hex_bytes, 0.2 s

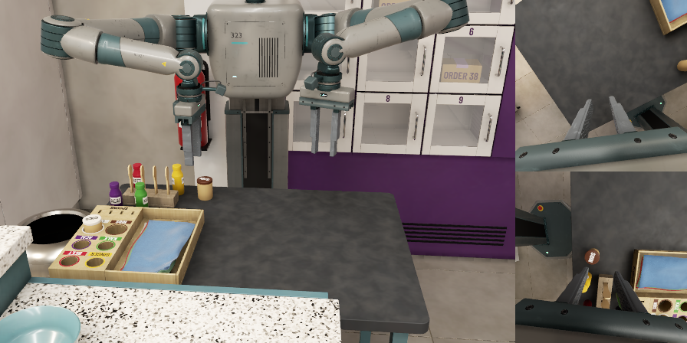R -184 589 1404, -1 100 -1, -20 -1 -98, 58. L 168 532 1312, -1 100 -1, -90 0 44, 38. Base. Camera 731, 0 41 91, 100 1 0

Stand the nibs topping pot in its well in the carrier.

87374591180580E8728B07FE7FB801800800800B32800800800
